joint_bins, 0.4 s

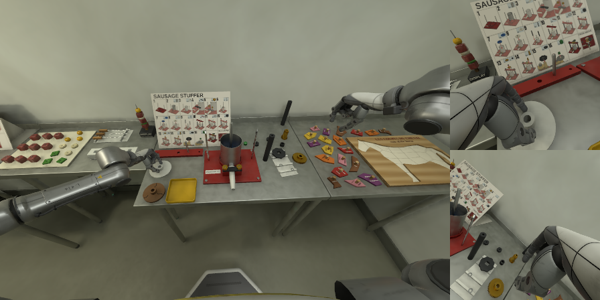R joints 41 110 -48 130 71 -32 41, 558 -430 312, 17 4 -99, 95 25 17, 17, tips 15 27 134, 17 74 135, 7 47 80, -11 44 71. L joints 30 66 -54 110 39 -38 68, 623 300 32, 0 -34 -94, -100 1 0, 21, tips 14 -24 134, 16 -76 135, 7 -47 80, -11 -43 72. Torso joints 799. Base. Head -3 46. Camera 135 -5 639, 69 -4 -72, -5 -100 0

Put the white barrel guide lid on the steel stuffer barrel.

128 128 128 128 128 128 128 41 128 128 128 128 128 128 128 128 128 128 128 128 128 127 128 127 127 129 128 0 128 125 128 128 133 127 128 128 127 128 128 128 128 128 128 128 128 128
